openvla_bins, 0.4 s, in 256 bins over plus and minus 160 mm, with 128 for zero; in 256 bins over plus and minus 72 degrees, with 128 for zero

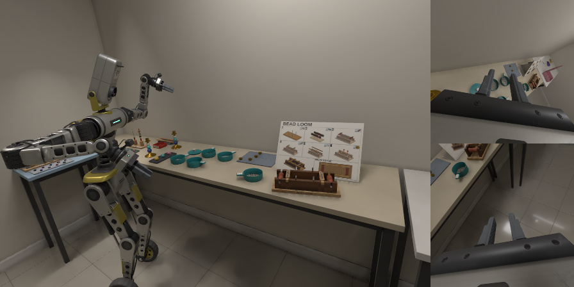R -280 129 921, 78 58 24, 7 30 -95, 29. L -328 -405 1676, 92 37 14, 22 -18 -96, 34. Base. Camera 592, -11 -95 -31

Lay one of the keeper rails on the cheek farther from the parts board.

128 128 128 128 128 128 67 147 148 208 101 93 129 78 128 128 128
